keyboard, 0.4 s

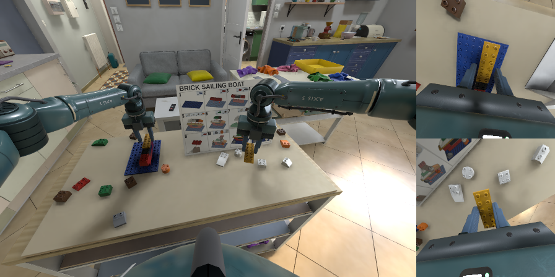R 149 372 384, -1 100 1, 97 1 -24, 30. L -272 423 500, 0 100 0, 99 0 16, 40. Base. Head 0 40. Camera 503, 0 64 76, 100 0 0

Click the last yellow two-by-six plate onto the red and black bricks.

R> x30 L> d3 r35 s13 e13 z3
